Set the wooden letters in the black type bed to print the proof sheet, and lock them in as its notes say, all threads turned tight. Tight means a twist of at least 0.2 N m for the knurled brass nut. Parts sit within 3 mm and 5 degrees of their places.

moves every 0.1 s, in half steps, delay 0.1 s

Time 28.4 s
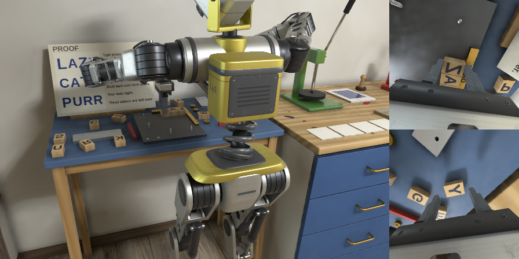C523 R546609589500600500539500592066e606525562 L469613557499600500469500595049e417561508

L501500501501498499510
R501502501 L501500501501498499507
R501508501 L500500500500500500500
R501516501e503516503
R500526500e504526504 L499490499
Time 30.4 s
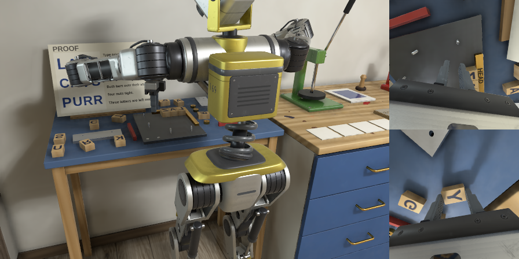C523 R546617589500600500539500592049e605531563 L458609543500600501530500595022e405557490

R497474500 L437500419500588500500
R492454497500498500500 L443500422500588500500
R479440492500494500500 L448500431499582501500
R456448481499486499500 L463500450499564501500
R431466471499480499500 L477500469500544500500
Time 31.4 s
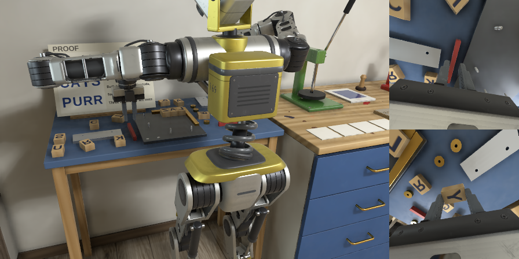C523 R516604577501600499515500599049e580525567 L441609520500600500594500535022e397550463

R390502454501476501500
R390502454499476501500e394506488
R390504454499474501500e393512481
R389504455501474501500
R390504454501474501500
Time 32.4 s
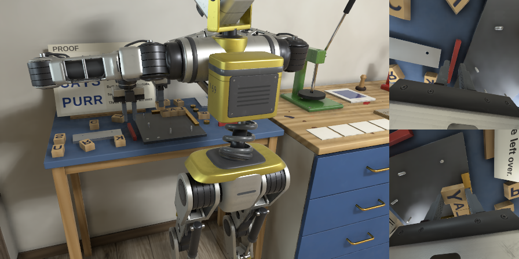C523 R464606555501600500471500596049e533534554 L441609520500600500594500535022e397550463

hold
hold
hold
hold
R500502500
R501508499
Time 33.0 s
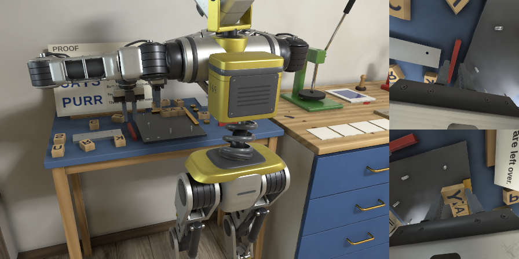C523 R462606555501600500470500595049e532534554 L441609520500600500594500535022e397550463

R501518499
R500530500
R500536500
R501532501
R503520503
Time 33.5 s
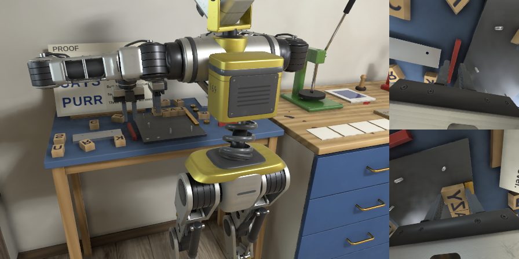C523 R462613555501600500470500595049e532539554 L441609520500600500594500535022e397550463

R503510503
R501502504501500501500
hold
hold
R501500501500500500510
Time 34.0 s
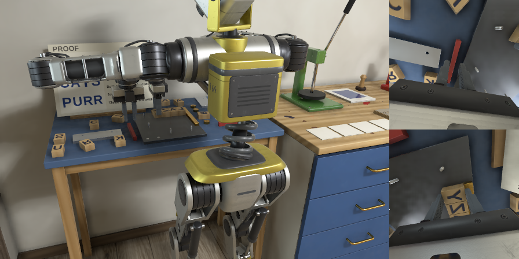C523 R463614555500600500470500595049e532539554 L441609520500600500594500535022e397550463

R501500501500500500507 L500502500
R499500499 L500514500
R499498499 L499526499
R499488499 L499536499
R500478500 L500540500
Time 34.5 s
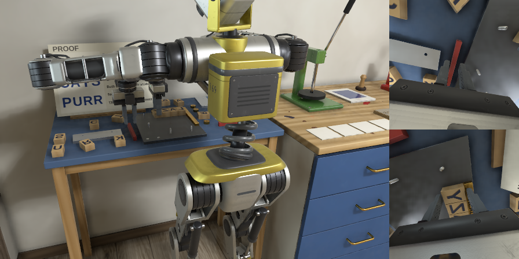C523 R463613555500600500470500595056e532538554 L440614520500600500594500535022e398551463

R500476500 L501532501
R501480501 L500520500
R500492500 L500510500
R500502500
hold
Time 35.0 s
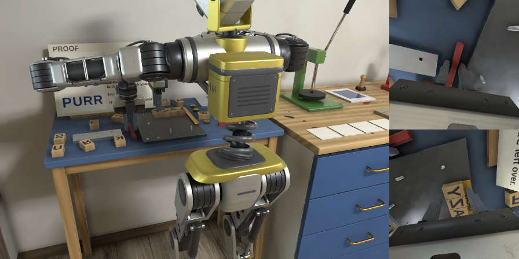C523 R463610555500600500470500595056e533537554 L441619520500600500594500535022e398553463

hold
hold
R514488506500490500518 L500498500500500500486
R530478516500478500500
R557476529500462500500
R582482539500450500500
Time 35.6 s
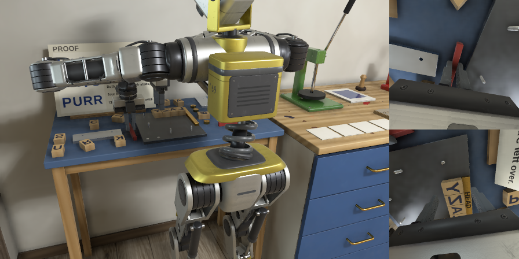C523 R467607558500600500459500591074e539534558 L441619520500600500594500535011e398553463

R600488550499442499500
R608496553499440499500 L500498500501500501490
R612500555499440499500e606490530 L500490500
R612500555500442500500e608488520 L501476501500498500500
R612500555500442500500 L505454506500490500500e497482506
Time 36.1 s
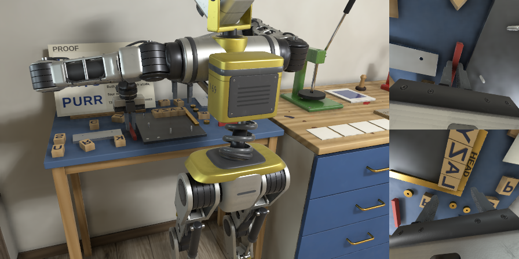C523 R495605571500600500418500558074e567530568 L441618520500600500594500535011e398552463

R612500555499440499500 L514442512500478500500
R612500555500440497500 L531450525497454500500
R611502553500440497500 L549470539497430500500
R604502551499442499500 L563486551500416500500
R593500545500444500500 L572498558500410500500
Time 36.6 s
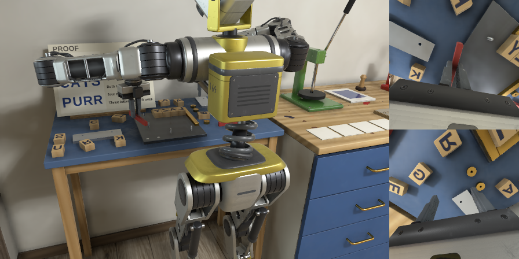C523 R525605586500600500400500506074e594531567 L449606527500600500572500569011e400553477

R568500533500456500500 L577504560500410500500
R540500520500470500500 L575506561500410500500e544520595
R518500511500484497500 L570506558501410499500e547516584
L563504551501414499500e544514568
R500500500500500500500 L545504535501432499500
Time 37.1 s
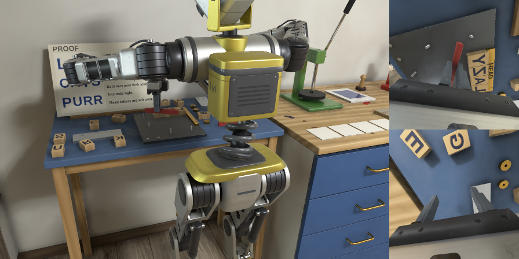C523 R538605592500600500403500477074e602533565 L468607543500600500498500600011e411558502

L529502523500454500500
L512502510500476500500
hold
hold
hold
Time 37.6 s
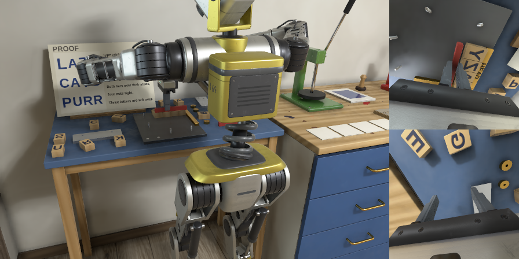C523 R538605592500600500403500477074e602533564 L473608547500600500469500595011e415559505

L501500499
L501502499
L500508500
L500518500
L500530500
L500536500
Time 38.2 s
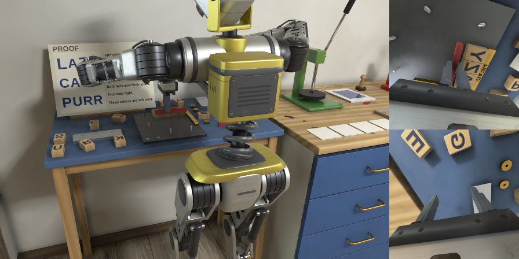C523 R538605592500600500403500477074e602533565 L473612547500600500469500595011e415561505

L501530501
L504520502
hold
L503502500
hold
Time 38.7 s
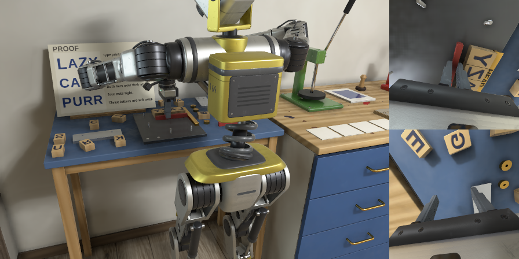C523 R537605592500600500403500477074e602533565 L474616547500600500469500595011e415563505

hold
L501500501500500500510
L501500501500500500506
L500500500
hold
L499490499
L500480497
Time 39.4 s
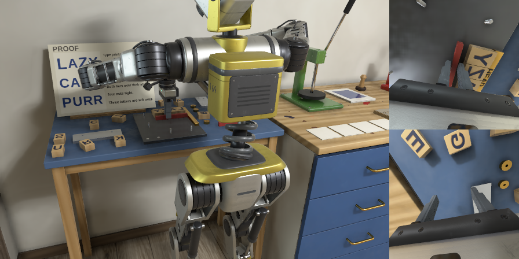C523 R538605592500600500403500477074e602533565 L474616547500600500469500595017e415563505

L507480493
L518486487
L526494479
L530500473
L522512480
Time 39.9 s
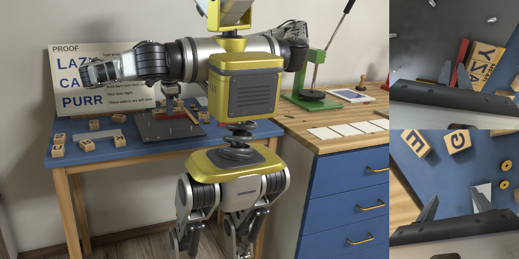C523 R538605592500600500403500477074e602533565 L478612543500600500469500595017e417563506

L510522491
L503524497
L499518501
L497508508
L497502514
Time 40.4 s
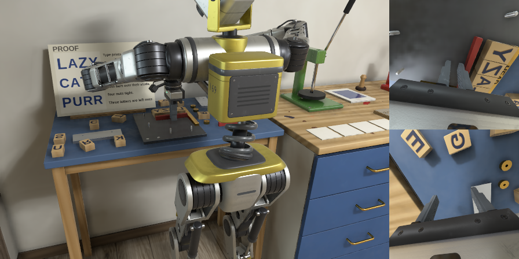C523 R538605592500600500403500477074e602533565 L480617542500600500469500595017e417565506

L496500517
L494500517
L494500514
L497500508
L500500506
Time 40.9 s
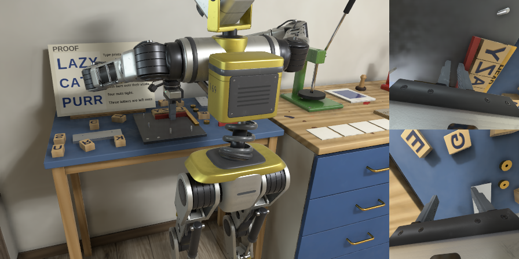C523 R538605592500600500403500477074e602533565 L479617545500600500469500595017e418565507

hold
hold
L500498497
L502496496
L502486496
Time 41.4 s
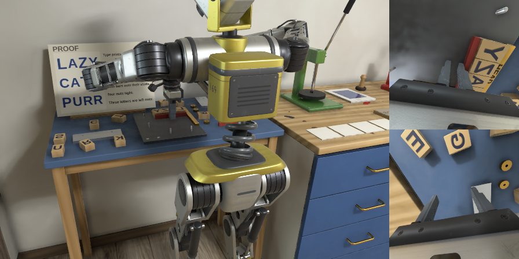C523 R538605592500600500403500477074e602533565 L479617545500600500469500595017e418565507

L499476499
L493460498500496500500
L483452496500488500500
L461460493500470500500
L433480486500454500500
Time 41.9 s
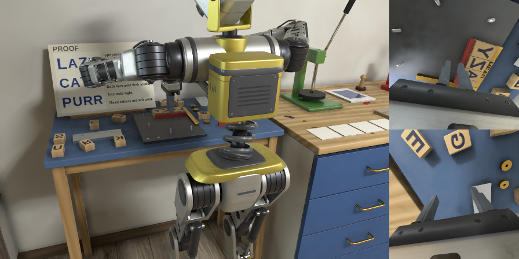C523 R538605592500600500403500477074e602533565 L475607544500600500459500591017e415561505

L406494480500442500500
L388500478500438500500
L381504476499436501500e448474404
L378506476499436501500e458474403
L378506476500436500500
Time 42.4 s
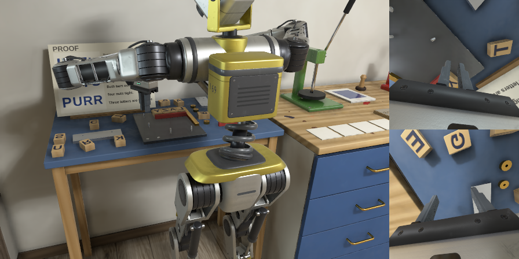C523 R538605592500600500403500477074e602533564 L446607539500600500416500555017e401556482

L378506476500436500500
L378506476500436500500
L379506478500436500500
L386506476499436501500
L400506480499438501500
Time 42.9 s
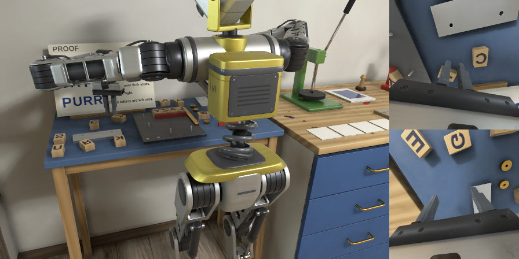C523 R538605592500600500403500477074e602532565 L414609532500600500400500498017e398551462

L426504487500452500500
L454502491500470500500
L480500496500486500500
hold
L500500500
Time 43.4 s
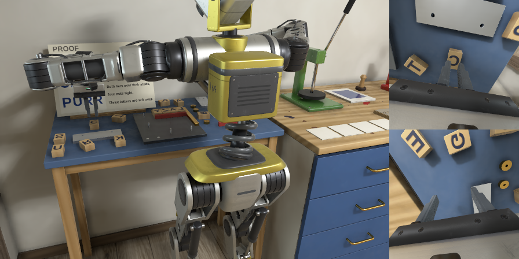C523 R538605592500600500403500477074e602532565 L402609530501600500404501472017e397550458

L500500500500500503500
hold
L501500501500500500500
L500500500500500500533
L500500500
hold
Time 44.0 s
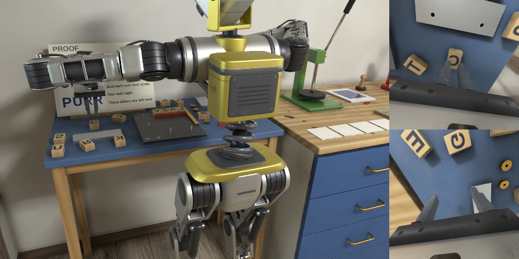C523 R538605592500600500403500477074e602532565 L402609530500600500404500472017e397550458

hold
hold
hold
hold
L501508501
L501516501
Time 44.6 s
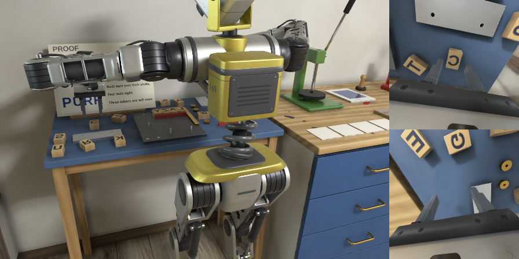C523 R538605592500600500403500477074e602532565 L402610530500600500404500472050e397550458

L500528500
L500534500
L500530500
L500520500
L500510500
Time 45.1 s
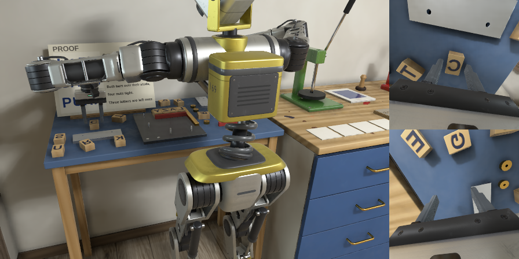C523 R538605592500600500403500477074e602532565 L403617530500600500404500472050e398552459

hold
L500500500
hold
L500500500500500500477
hold
hold
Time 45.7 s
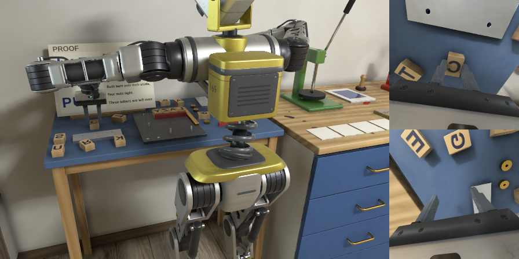C523 R538605592500600500403500477074e602532565 L403617530500600500404500472033e398552459

hold
L500498500
L500488500500500500490
L501474499500502500500
L510454502500512500500
L522442504499528499500
L548448511499558499500
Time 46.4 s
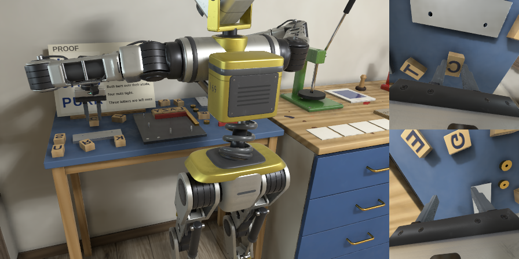C523 R537605592500600500403500477074e602532565 L404610530500600500402500478033e397550459

L574466516500588500500e499496525
L598484519500604500500
L611494521500608500500
L618502522500610500500
L618504522499610499500
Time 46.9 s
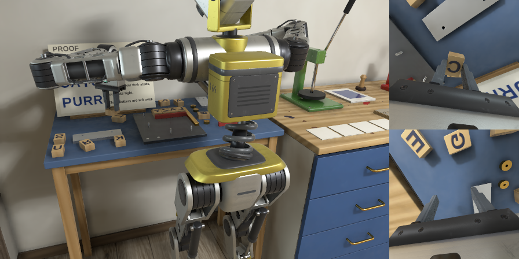C523 R538605592500600500403500477074e602533565 L427604535500600500420499559033e399553471

L618504522499610499500
L618504522500610500500e529518588
L618504522501610499500e538514592
L616502524501610499500e545508594
L616502524500610500500
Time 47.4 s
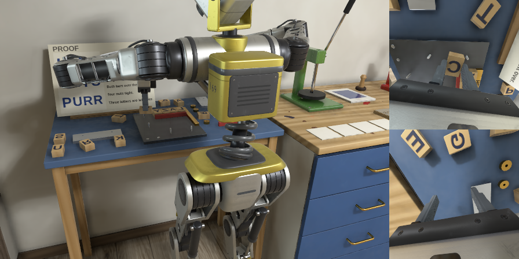C523 R538605592500600500403500477074e602533565 L459605541500600500510500600033e407557495

L616502524500610500500
L611504521499608499500
L595504518500604497500
L569502513501582499500
L543500509501554499500
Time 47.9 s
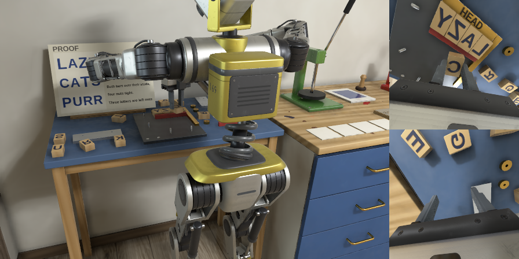C523 R538605592500600500403500477074e602533565 L487606547500600499588500547033e424558516

L520500504501528499500
hold
L500500500500500500500
hold
hold
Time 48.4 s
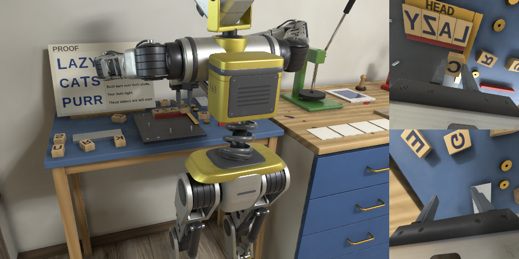C523 R537605592500600500403500477074e602533564 L491606547500600500595500530033e426558517

hold
hold
L500508500
L500518500
L499530501
L499536501
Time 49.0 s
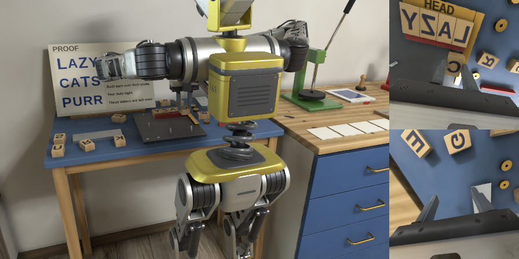C523 R538605592500600500403500477074e602533565 L491609548500600500595500531033e426560517

L501532501
L503520503
L503510503
L503504503
L501500501
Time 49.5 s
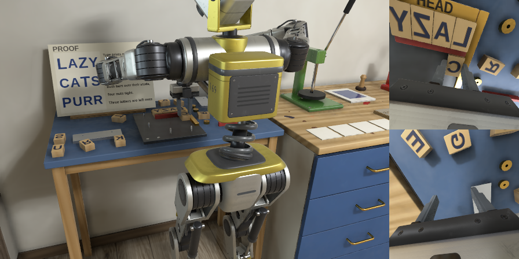C523 R537605592500600500403500477074e602533565 L492614548500600500595500531033e427562517

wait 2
L501500501500500500510
L501500501500500500507
L500500500
L499498499
L499488499
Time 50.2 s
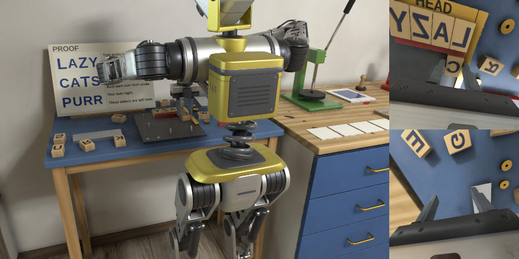C523 R538605592500600500403500477074e602533565 L492614548500600500595500531040e427562517

L500476500500496500500
L498466513500482500500
L496462531500464500500
L492474559500438500500
L486490583500416500500
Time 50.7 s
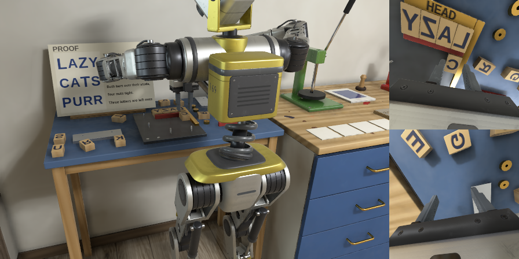C523 R538605592500600500403500477074e602533565 L491607553500600500588500548040e429559519

L484502601500406500500
L482504611500402500500e544490530
L482508614501402501500
L481508612501404501500
L483510605503404500500
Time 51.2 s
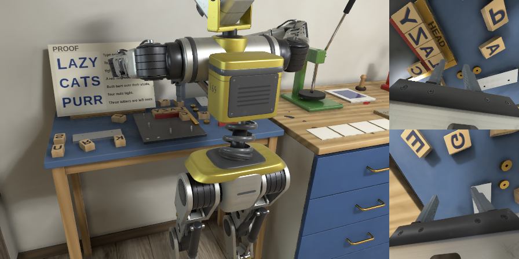C523 R538605592500600500403500477074e602533564 L487608580500600499518501598040e442557527

L486508594503408500500
L490506569501428501500
L494504544501452501500
L495502521503476500500
L498500507503492500500
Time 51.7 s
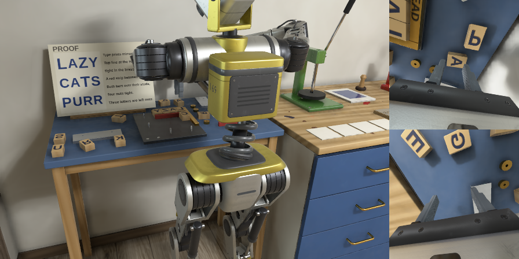C523 R538605592500600500403500477074e602533564 L484609599500600499455501589040e457555532

hold
hold
L500506500501500501526
L500512500
L501524501
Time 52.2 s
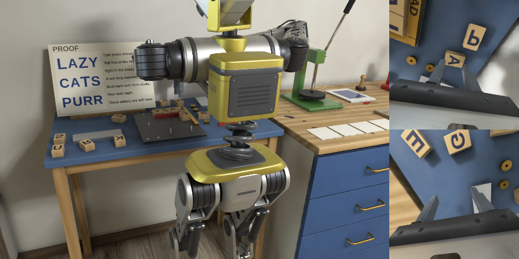C523 R538605592500600500403500477074e602533565 L484610599500600500454500589055e456555532

L501532501
L500530500
L500520500500498500500
hold
hold
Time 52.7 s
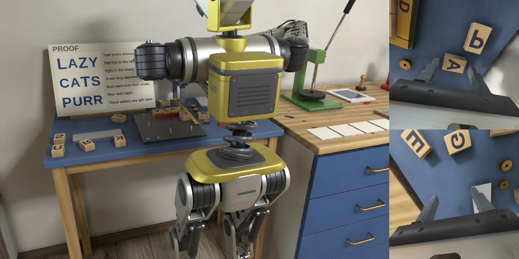C523 R538605592500600500403500477074e602533565 L484616599500600500453500588066e458558532

hold
L500500500500500500477
hold
hold
hold
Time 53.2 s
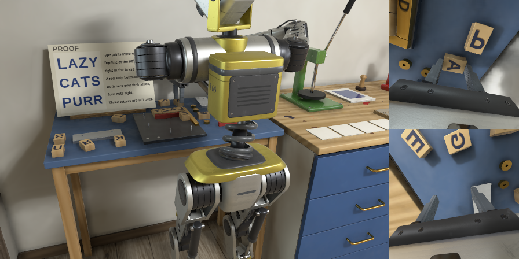C523 R538605592500600500403500477074e602533565 L484616599500600500453500588049e458558532

L500494500
L500482500500500500490
L499464496500502500500
L498446486
L499442463499504499500e448482491
L500456435499506499500e426494478
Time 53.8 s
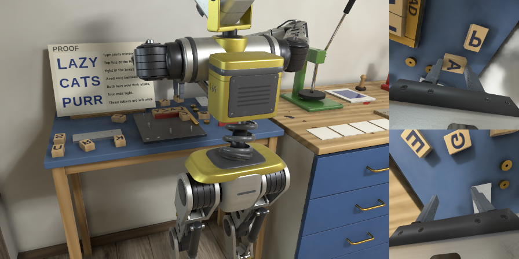C523 R538605592500600500403500477074e602533565 L484607597500600501454499589049e451555531

L499476407499508501500
L498492385499510501500
L499502374497510500500
L499506371496510498500
L500508375497510500500
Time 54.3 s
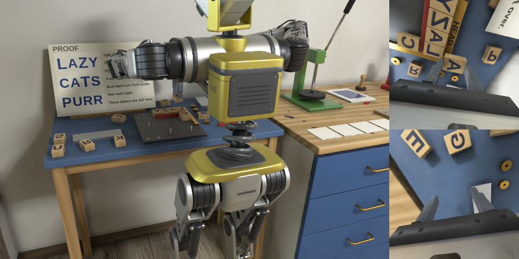C523 R538605592500600500403500477074e602533565 L483603570499600501461499592049e430560519

L501508385499510499500e448510455
L500508408497510500500e456490467
L499506436497508500500e470482479
L500504465
hold
